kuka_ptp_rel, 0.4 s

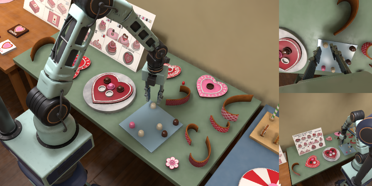R joints 7 31 -9 116 8 34 -40, 452 -104 70, 0 0 -100, 33 -95 0, 38. Torso joints 418. Base. Camera -253 -627 1074, 51 44 -74, 65 -76 -1

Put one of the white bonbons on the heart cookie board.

PTP_REL {A1 0.24, A2 0.97, A3 0.25, A4 -0.06, A5 0.19, A6 -0.89, A7 -0.18}
